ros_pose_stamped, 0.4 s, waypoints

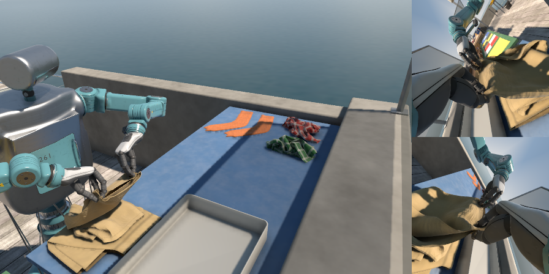R 511 -106 192, 33 20 -92, 10 96 25, 1, tips 15 36 125, 21 51 126, 3 52 126. L 515 34 192, 33 -21 -92, -9 96 -26, 0, tips 15 -34 125, 21 -48 125, 4 -48 126. Base. Camera 1167 -554 752, -45 77 -46, 87 50 -3
right_pose: {position: {x: 0.5105, y: -0.1057, z: 0.1924}, orientation: {x: 0.069, y: 0.977, z: 0.115, w: 0.163}}
right_gripper: {position: 0.0013}
right_thumb: {thumb_x: 0.0154, thumb_y: 0.0355, thumb_z: 0.1252}
right_index: {index_x: 0.0214, index_y: 0.0514, index_z: 0.1260}
right_middle: {middle_x: 0.0035, middle_y: 0.0522, middle_z: 0.1262}
left_pose: {position: {x: 0.5146, y: 0.0338, z: 0.1922}, orientation: {x: -0.065, y: 0.978, z: -0.120, w: 0.159}}
left_gripper: {position: 0.0000}
left_thumb: {thumb_x: 0.0152, thumb_y: -0.0337, thumb_z: 0.1251}
left_index: {index_x: 0.0213, index_y: -0.0484, index_z: 0.1250}
left_middle: {middle_x: 0.0039, middle_y: -0.0480, middle_z: 0.1261}
base: {forward: 0.0000, left: 0.0000, turn_left: 0.000}

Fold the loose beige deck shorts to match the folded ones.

right_pose: {position: {x: 0.5008, y: -0.1054, z: 0.2487}, orientation: {x: 0.063, y: 0.965, z: 0.121, w: 0.225}}
right_gripper: {position: 0.0000}
right_thumb: {thumb_x: 0.0200, thumb_y: 0.0752, thumb_z: 0.1052}
right_index: {index_x: 0.0181, index_y: 0.0252, index_z: 0.1119}
right_middle: {middle_x: 0.0050, middle_y: 0.0383, middle_z: 0.1185}
left_pose: {position: {x: 0.5049, y: 0.0347, z: 0.2479}, orientation: {x: -0.059, y: 0.965, z: -0.124, w: 0.222}}
left_thumb: {thumb_x: 0.0202, thumb_y: -0.0732, thumb_z: 0.1053}
left_index: {index_x: 0.0177, index_y: -0.0239, index_z: 0.1115}
left_middle: {middle_x: 0.0054, middle_y: -0.0343, middle_z: 0.1181}
base: {forward: -0.0001, left: 0.0000, turn_left: 0.000}
